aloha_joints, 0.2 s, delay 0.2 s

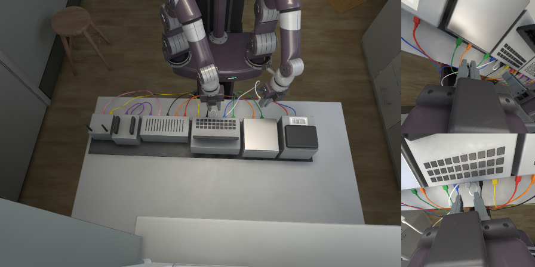R joints -30 9 6 124 9 35 22, 333 -10 120, 4 13 -99, 2 -99 -13, 28. L joints 14 -8 17 126 22 46 -8, 325 195 148, 9 -25 -96, 35 -90 27, 8. Torso joints 620. Base. Camera 914 -23 1139, -41 -4 -91, -4 100 -2
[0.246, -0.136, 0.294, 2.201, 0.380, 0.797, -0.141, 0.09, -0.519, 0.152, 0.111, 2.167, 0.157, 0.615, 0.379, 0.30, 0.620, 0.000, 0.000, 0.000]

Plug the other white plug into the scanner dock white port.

[0.121, -0.081, 0.278, 2.180, 0.732, 0.798, -0.488, 0.01, -0.294, -0.012, 0.138, 2.248, 0.611, 0.613, -0.252, 0.30, 0.619, 0.000, 0.000, 0.000]
